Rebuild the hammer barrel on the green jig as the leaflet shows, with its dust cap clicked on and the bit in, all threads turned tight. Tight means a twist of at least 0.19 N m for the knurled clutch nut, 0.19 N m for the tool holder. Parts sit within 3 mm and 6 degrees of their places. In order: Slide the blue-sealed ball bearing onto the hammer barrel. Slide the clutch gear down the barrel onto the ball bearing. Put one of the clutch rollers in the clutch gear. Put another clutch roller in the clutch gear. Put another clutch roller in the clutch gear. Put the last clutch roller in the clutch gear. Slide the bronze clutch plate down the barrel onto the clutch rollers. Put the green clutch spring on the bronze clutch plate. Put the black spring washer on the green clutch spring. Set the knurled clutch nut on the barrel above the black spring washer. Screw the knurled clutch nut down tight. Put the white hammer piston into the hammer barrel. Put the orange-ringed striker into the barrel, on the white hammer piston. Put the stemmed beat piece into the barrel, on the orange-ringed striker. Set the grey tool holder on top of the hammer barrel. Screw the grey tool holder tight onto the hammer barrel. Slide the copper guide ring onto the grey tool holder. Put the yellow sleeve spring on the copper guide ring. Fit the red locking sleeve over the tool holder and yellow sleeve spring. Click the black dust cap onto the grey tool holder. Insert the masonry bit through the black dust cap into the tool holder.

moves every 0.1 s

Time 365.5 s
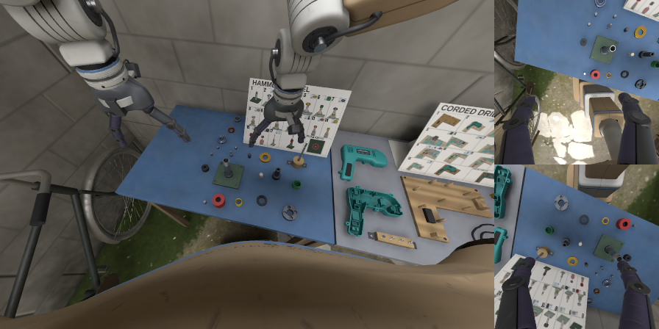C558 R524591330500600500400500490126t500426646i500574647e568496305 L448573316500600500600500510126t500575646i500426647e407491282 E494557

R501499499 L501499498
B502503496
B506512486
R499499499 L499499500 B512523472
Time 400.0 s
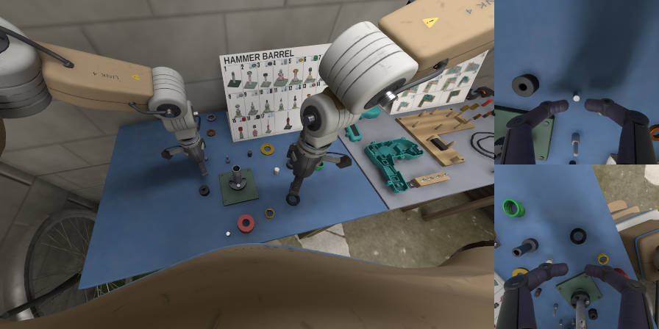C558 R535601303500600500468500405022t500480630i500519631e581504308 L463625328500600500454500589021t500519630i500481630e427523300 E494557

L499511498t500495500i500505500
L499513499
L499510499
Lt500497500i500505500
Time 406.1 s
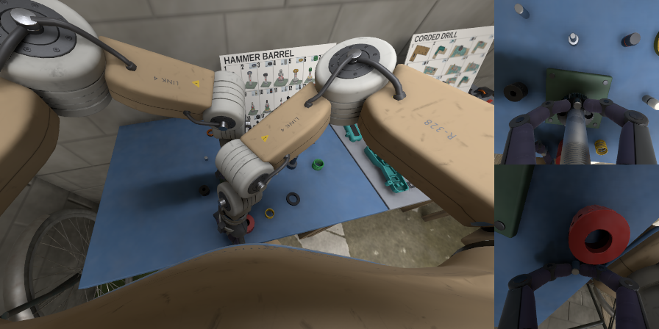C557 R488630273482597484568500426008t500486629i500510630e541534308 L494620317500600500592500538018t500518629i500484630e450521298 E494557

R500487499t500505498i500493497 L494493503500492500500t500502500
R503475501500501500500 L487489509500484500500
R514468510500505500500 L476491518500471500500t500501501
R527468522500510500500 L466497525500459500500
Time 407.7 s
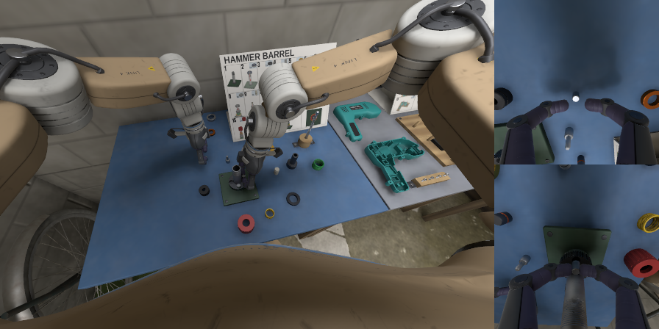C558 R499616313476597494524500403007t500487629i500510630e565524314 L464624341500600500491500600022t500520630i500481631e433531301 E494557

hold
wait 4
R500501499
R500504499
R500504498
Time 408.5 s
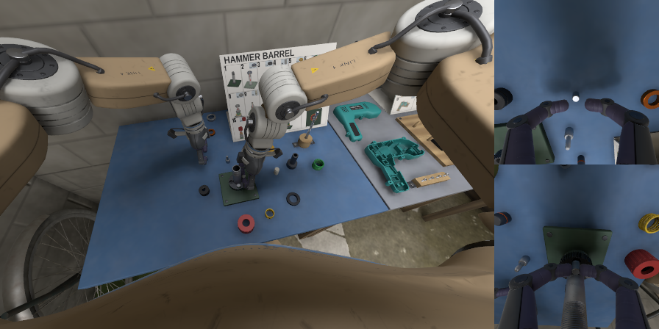C558 R499617313476597494524500403007t500487629i500510630e565525314 L464624341500600500491500600022t500520630i500481631e434531301 E494557

R500503498
R500502498
R500501499
R500500499
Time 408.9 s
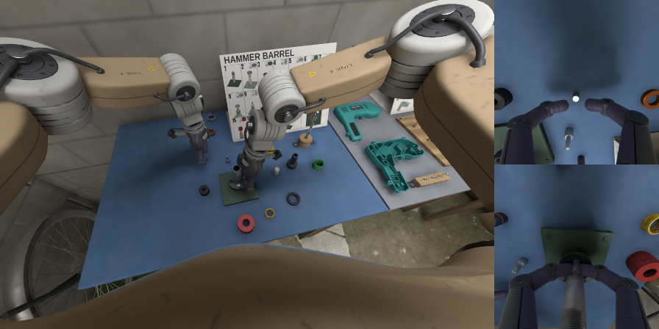C558 R499619313476597494524500403007t500487629i500510630e564526314 L464624341500600500491500600022t500520630i500481631e434531301 E494557

hold
hold
L500505498
Rt500503498i500494497 L500511498t500494500i500505500
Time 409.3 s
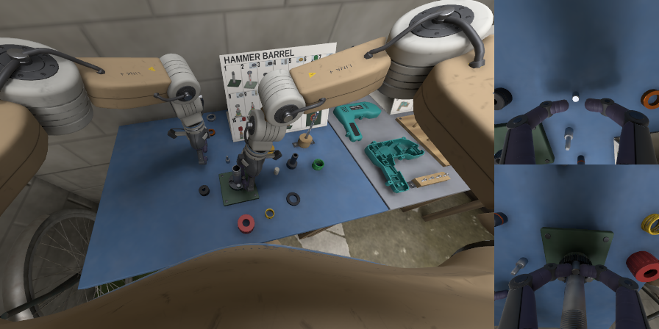C558 R499619313476597494524500403007t500487629i500510630e564526314 L464625341500600500491500600022t500520630i500481631e434532301 E494557

Rt500501499i500498499 L500513498
Rt500499500i500501500 L500510498i500505500
Rt500497500i500503500 L500505498t500497500i500505500
Rt500495500i500505500 Lt500497500i500505500
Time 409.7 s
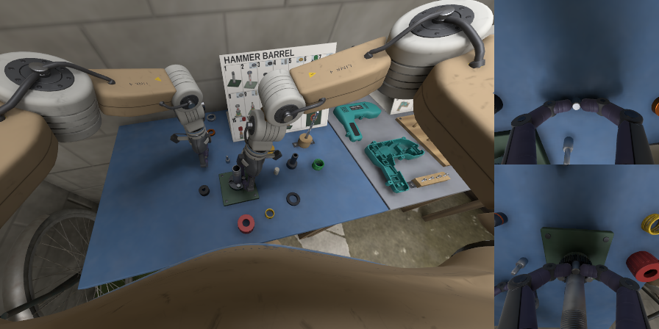C558 R499619313476597494524500403010t500485629i500512630e564526314 L464630340500600500491500600011t500514630i500486631e435535301 E494557

Li500501500
Rt500498500i500505500 Lt500500498i500502498
Lt500499497i500505496
Lt500497497i500508495
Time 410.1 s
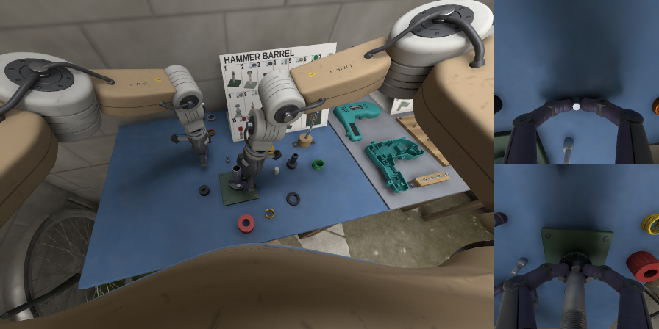C558 R499619313476597494524500403018t500481629i500516630e564526314 L464630340500600500491500600010t500513630i500487631e435535301 E494557

R502498500t500496500i500506500 L500497498
R511497504500500499500t500485503i500517504 L503491495t500496498i500507497
R521497511501500498500t500482508i500520509 L508484490500499500500i500506498
R529498525501501496500t500485508 L518480478500498500500
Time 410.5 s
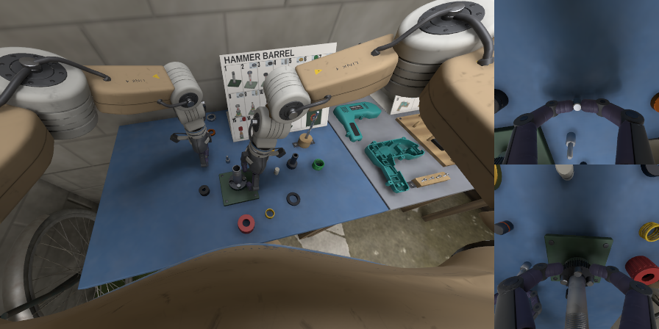C558 R504618315478597495524500403044t500469633i500530634e568525314 L466627339500600500491500600008t500513629i500489629e434533301 E494557

R533500538502501494500t500493505 L528479467500497500500t500495498i500507497
R531504549502501492500 L534479460500496500500e507484499
R527507553502501490500 L536479457499495500500e515481498
R522508553503501489500 L535482457499495500500e520479497
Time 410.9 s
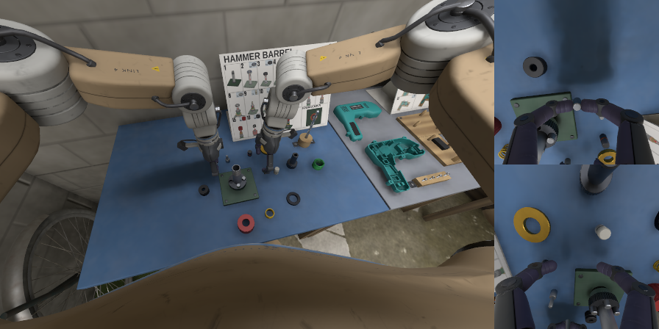C558 R517620335488599497522499403059t500463638i500538639e568524314 L478618324500600501485499599007t500513629i500489630e435526301 E494557

R518507548504501490500 L533487461499495500500e523487497
R513506537503500493500t500498501 L524496470e519499498
R508503525502500495500 L515503480499498500500e510505500
R503501511502500497500 L507503490
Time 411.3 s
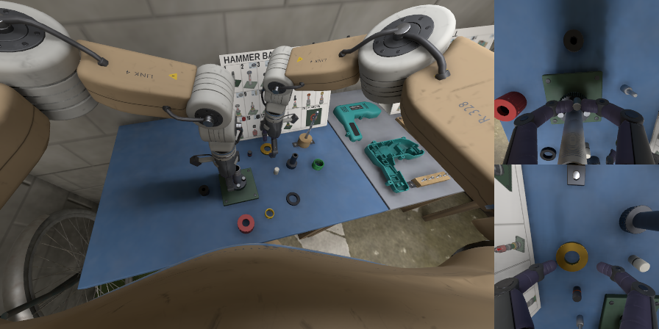C558 R523623351499600499522499402060t500461639i500538639e556529313 L489616311499600501480499598007t500513629i500489630e442524300 E494557

R500499503
hold
hold
hold
hold
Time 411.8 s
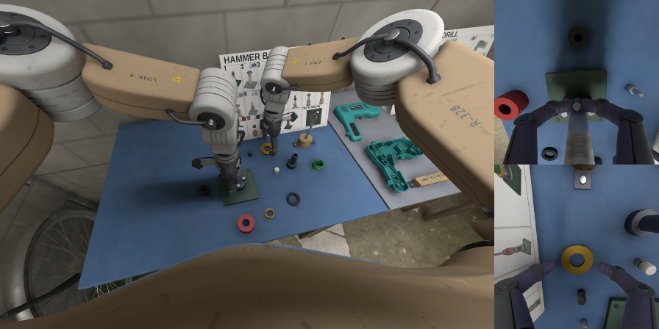C558 R523624353500600500522500402060t500461639i500538639e555529313 L490617311500600500480500598007t500513629i500489630e443524300 E494557

R500499497
hold
R500498497
hold
hold
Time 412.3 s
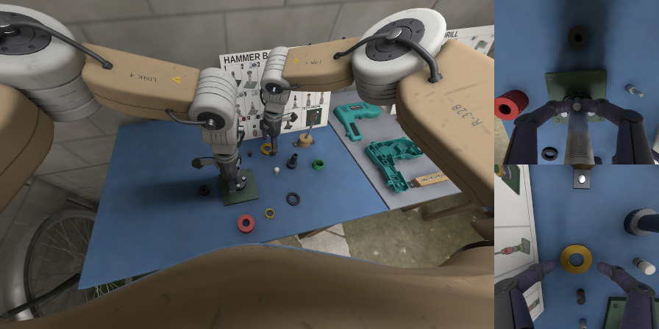C558 R523624352500600500522500402060t500461639i500538639e555529313 L490617311500600500480500598007t500513629i500489630e443524300 E494557

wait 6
L501499499
hold
L501502498
L500504498
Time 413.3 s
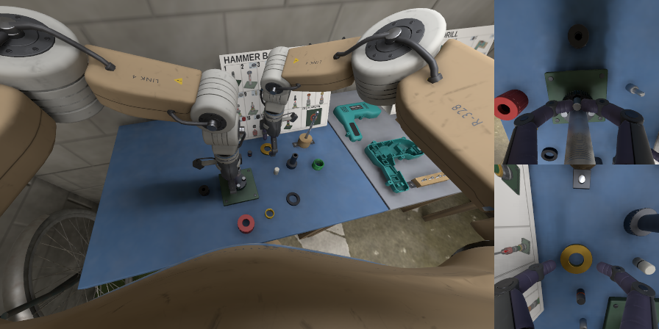C558 R523624352500600500522500402060t500461639i500538639e555529313 L490618310500600500480500598007t500513629i500489630e443524300 E494557

L500504499
L500502499
L499501499
L499501499
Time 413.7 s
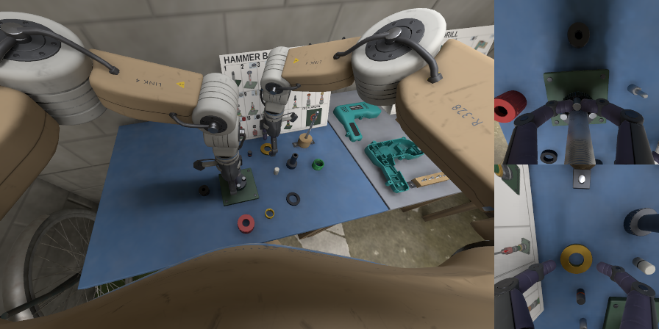C558 R523624352500600500522500402060t500461639i500538639e555529313 L490619311500600500480500598007t500513629i500489630e444526300 E494557

hold
hold
hold
R500505498
R500510498 Lt500497499i500506497
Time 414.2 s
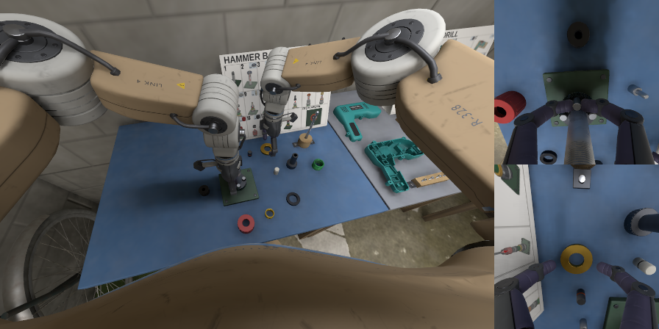C558 R523624352500600500522500402060t500461639i500538639e555529313 L490619311500600500480500598007t500513629i500489630e444526300 E494557

R501511498 Lt500499499i500502499
R501509498t500502498i500498497 Lt500501500i500499500
R500508499t500503499i500497499 Lt500503500i500497500
R500507498t500505499i500493499 Lt500504500i500496500
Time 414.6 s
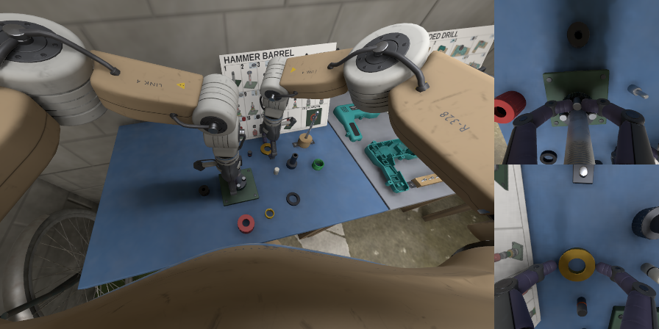C558 R523629353500600501522501402057t500463637i500536637e554533313 L490619311500600500480500598011t500514630i500487630e444526300 E494557

R500508496t500507499i500490499e496514499
R500510496 Li500497500
R501510497t500507499i500490499 Li500497500
R501510496t500506499i500492499
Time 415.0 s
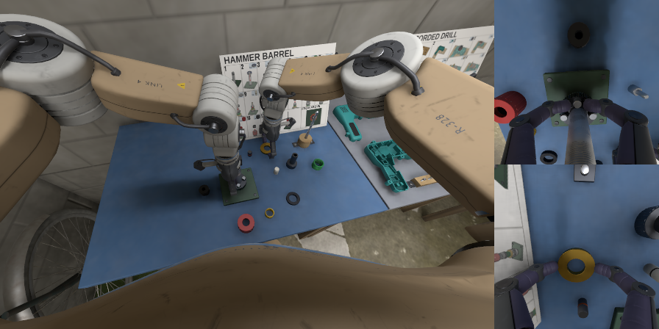C557 R523629354500600501522501402052t500465635i500533636e554535313 L490619311500600500480500598017t500518630i500484630e444526300 E494557

Rt500506498i500492498
hold
Rt500507498i500492498
hold
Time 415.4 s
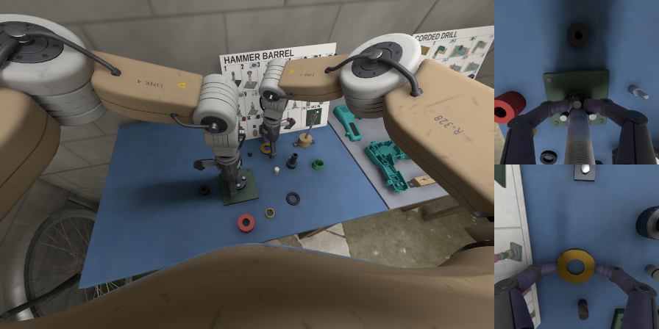C557 R523630353500600501522501402051t500465633i500533634e553535313 L490619311500600500480500598019t500518630i500483630e444526300 E494557

hold
Rt500507498i500492498
R501505496 L498497499t500506500i500494500
R501499497 L488492498t500516502i500483504
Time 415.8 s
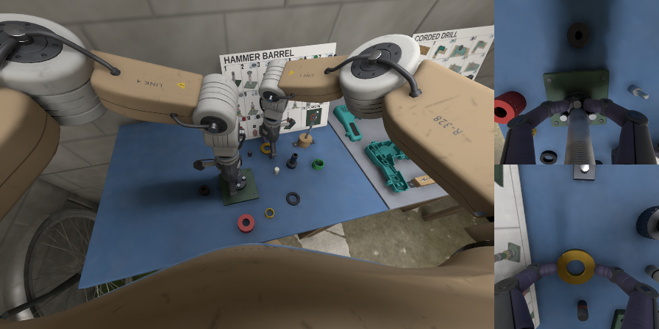C557 R523630353500600501522501402050t500465631i500532632e553535313 L490619311500600500480500598021t500519630i500482630e443526300 E494557

R500491497 L474485498t500516504
R498480490 L458477498
R495469479i500490497 L447470497e449468493
R491462463 L443468496e447466487
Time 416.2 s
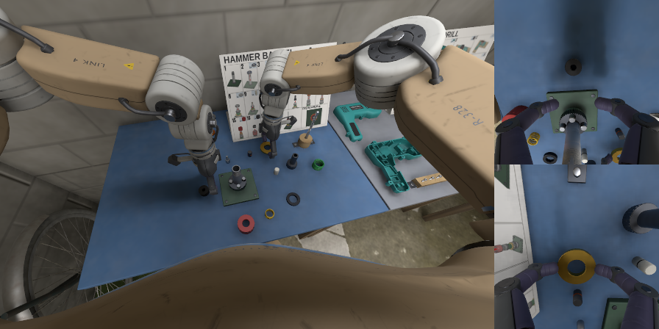C558 R522623349500600501522501402050t500466632i500533633e558529313 L474610310500600501480499598052t500534633i500466634e427517299 E494557

R487459451 L446470496499500500500e449475484
R482456448 L457476497e459483485
R477457451e493468492 L471484497
R471457455e480465487 L486492498
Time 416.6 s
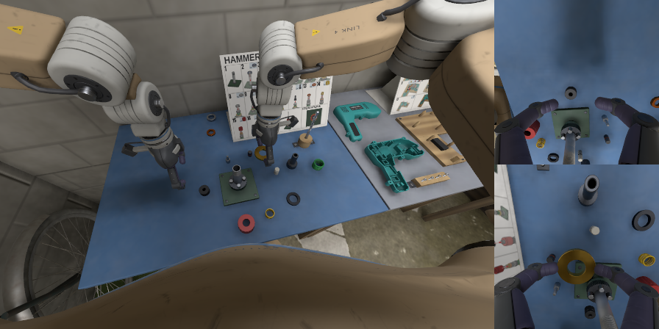C558 R516608332500600502522502402050t500466632i500533633e562516312 L457601310501600501480500598052t500535634i500466634e409509293 E494557

R466459458e472469484
R460466462e465478483
R460479469e462487483 L500499499
R471498480e471496488
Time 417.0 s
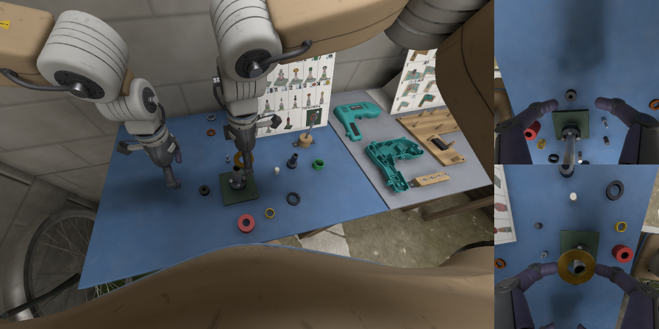C557 R498593314500600501522501402050t500466632i500533633e549505305 L455600310500600500480500598052t500535634i500466634e409508293 E494557

R488514491e485505496
R498513497e495508501
hold
hold
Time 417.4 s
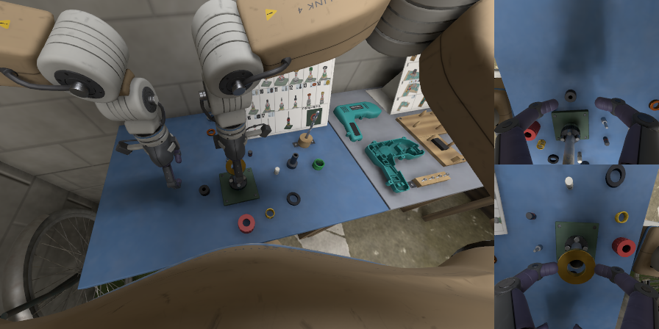C558 R495597312500600500522500402050t500466632i500533633e545506304 L455600310500600500480500598052t500535634i500466634e409508292 E494557

hold
hold
hold
R502499499
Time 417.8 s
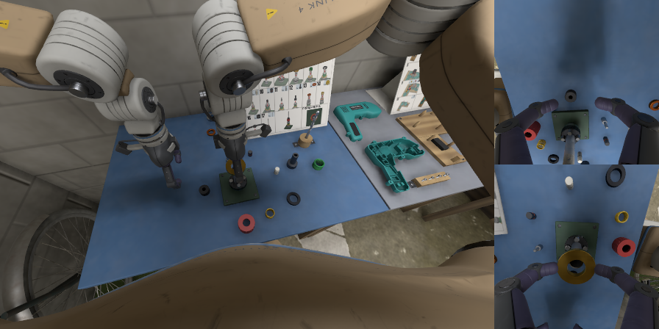C558 R495597312500600500522500402050t500466632i500533633e545506304 L455600310500600500480500598052t500535634i500466634e409508292 E494557

R503499500 L502498500
hold
hold
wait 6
R501501498500501500500
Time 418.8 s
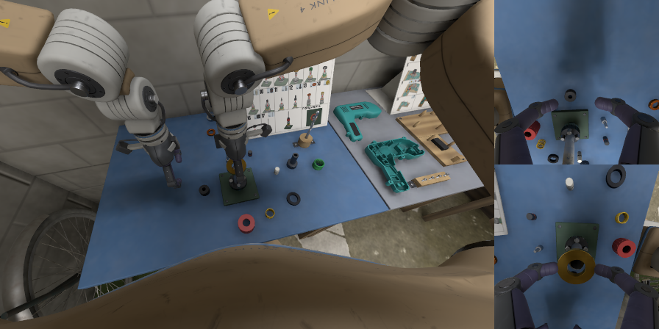C558 R495597312500600500522500402050t500466632i500533633e546506304 L455600310500600500480500598052t500535634i500466634e409508293 E494557

R501503498
R501503499
R501502499
R501502499
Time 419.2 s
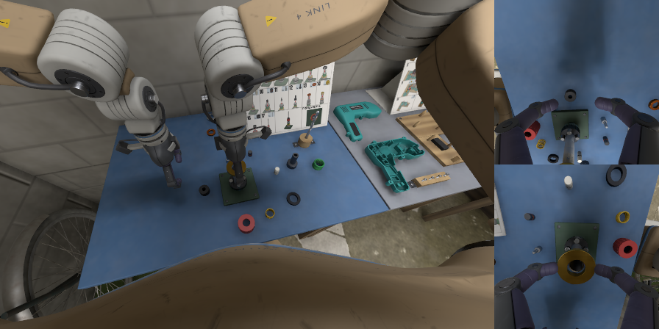C558 R495599312500600500521500402050t500466632i500533633e545508305 L455600310500600500480500598052t500535634i500466634e409508293 E494557

R501503499
R501510499
R502519499
R502528499
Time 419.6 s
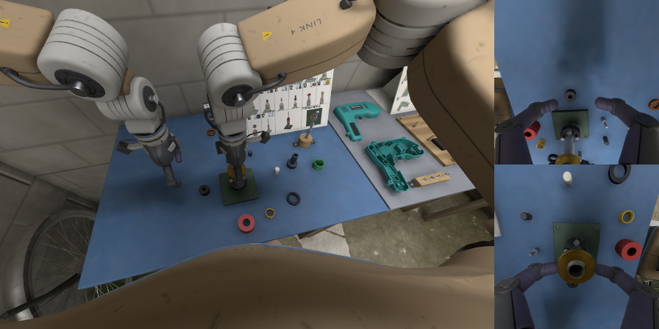C557 R495604312500600500521500402050t500466632i500533633e544511306 L455600310500600500480500598052t500535634i500466634e409508293 E494557

R501531499
R501525499
R501517498t500505499i500492498
R501508499t500502500i500497500
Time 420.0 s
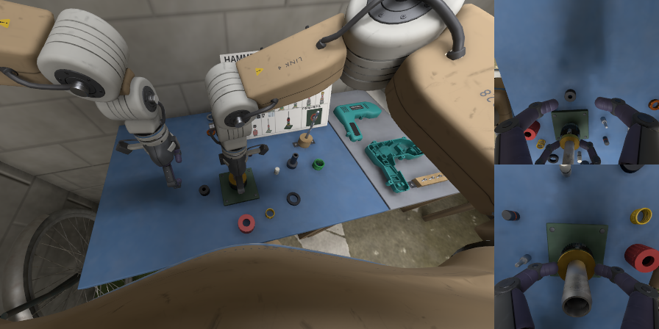C558 R495614312500600500521500402050t500466632i500533633e543519307 L455600310500600500480500598052t500535634i500466634e409508292 E494557

Rt500499502i500501502
Rt500497505i500503505
Rt500496506i500505507 L501499499
Rt500497505i500504506
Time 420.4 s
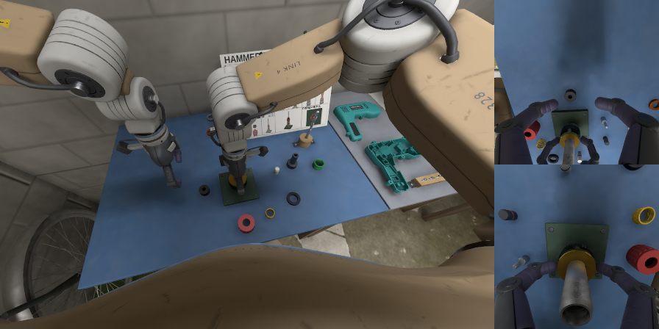C558 R495616312500600500521500402059t500462638i500537638e543519307 L455600310500600500480500598052t500535634i500466634e409508293 E494557

Rt500497503
hold
Rt500499501
hold
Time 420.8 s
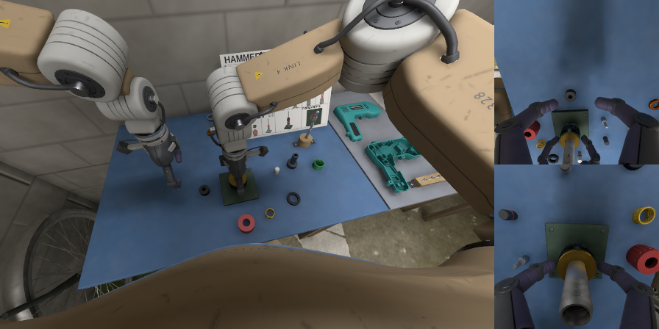C558 R495616312500600500521500402062t500460640i500539641e543519307 L455600310500600500480500598052t500535634i500466634e409508293 E494557

hold
hold
R511491501t500502497i500496493
R522483505t500505493
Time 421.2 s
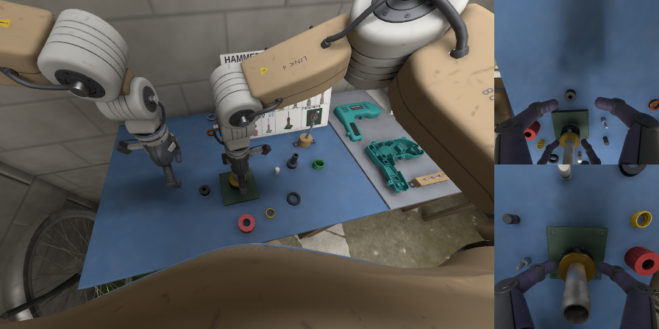C558 R498614313500600501521501402058t500462639i500536638e545518308 L455600310500600500480500598052t500535634i500466634e409508293 E494557

R535479512i500496493
R546478519i500497495
R552484525e546485506
R554492529t500500499e543489503
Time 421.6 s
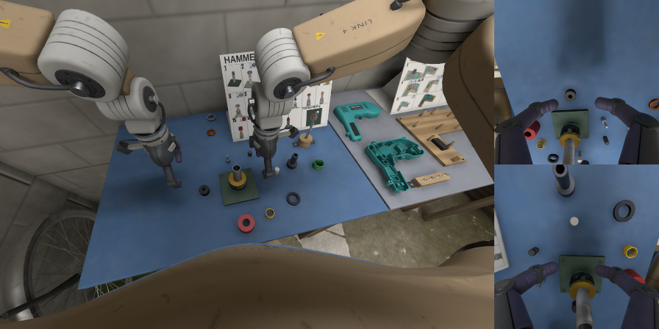C558 R517607322500600501521501402050t500465633i500532631e562511311 L455600310500600500480500598052t500535634i500466634e409508293 E494557

R557496529t500502498
R560498525t500502499i500498499
R561499519t500502502i500495498
R563499513t500501499i500500499
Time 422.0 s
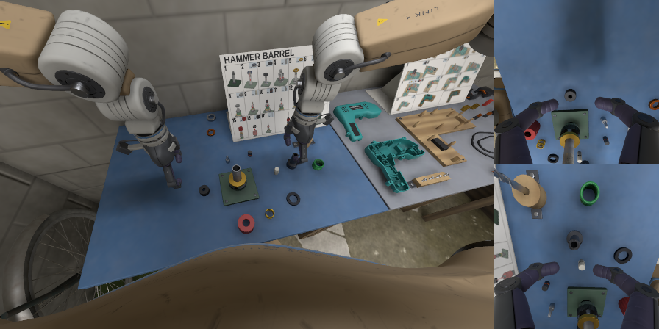C558 R542606332500600500521500402046t500467633i500530630e582509310 L455600310500600500480500598052t500535634i500466634e409508292 E494557

R564501505t500501497i500501500
R561505500t500500497e550509487
R548520498e537520492
R534534497e524532498
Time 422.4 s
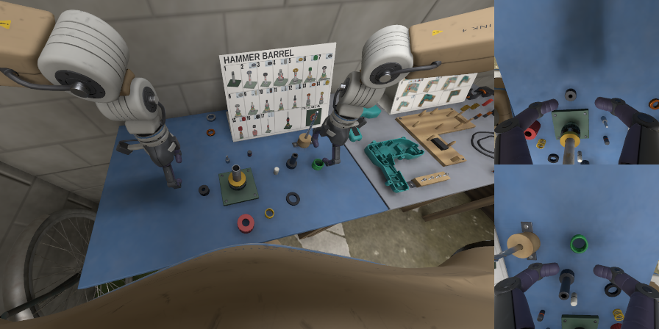C557 R564611333499600500521500402047t500468630i500531630e602514305 L455600310500600500480500598052t500535634i500466634e408508293 E494557

R517534498
R506525499
R500512498
hold
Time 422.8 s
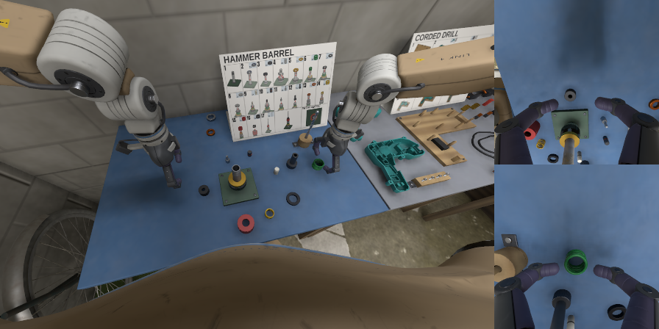C558 R569622332500600500521500402047t500467630i500531630e605522305 L455600310500600500480500598052t500535634i500466634e409508292 E494557

hold
hold
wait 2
R498498499
R497498499
